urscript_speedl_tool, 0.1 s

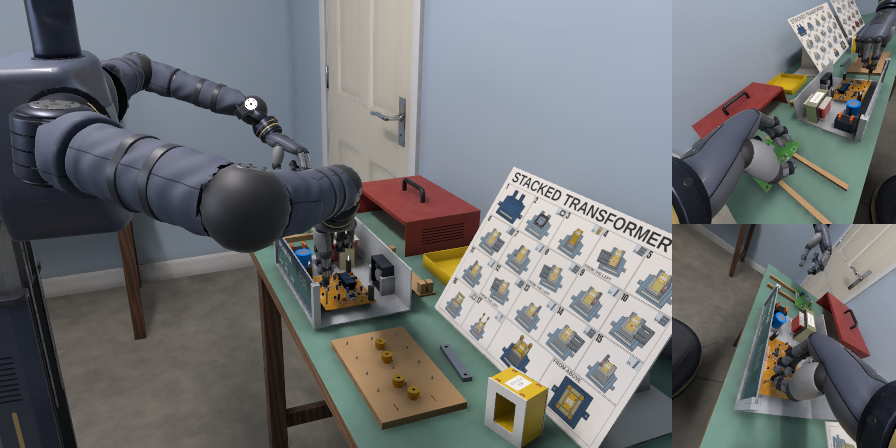R -26 482 996, -2 100 3, -7 -3 100, 3, tips 14 37 124, 24 54 126, 6 55 125, -10 42 57, -22 41 52. L -114 444 1389, 2 92 -40, -95 14 28, 26, tips 14 -26 124, 23 -67 125, 6 -67 125, -10 -40 66, -21 -39 59. Base. Camera 1397, -1 37 93, 100 2 0

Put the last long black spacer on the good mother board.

speedl(in_tool([-0.005, -0.005, 0.010, -0.20, 0.08, 0.00]), a=5) # right
rq_move(255) # right
set_thumb([0.000, 0.000, 0.000]) # right
set_index([0.000, 0.000, 0.000]) # right
set_middle([0.000, 0.000, 0.000]) # right
set_ring([0.000, 0.000, 0.000]) # right
set_little([0.000, 0.000, 0.000]) # right
speedl(in_tool([0.000, 0.000, 0.000, 0.00, 0.00, 0.00]), a=5) # left
rq_move(185) # left
set_thumb([0.000, 0.000, 0.000]) # left
set_index([0.000, 0.000, 0.000]) # left
set_middle([0.000, 0.000, 0.000]) # left
set_ring([0.000, 0.000, 0.000]) # left
set_little([0.000, 0.000, 0.000]) # left
set_base([0.000, 0.000, 0.00])
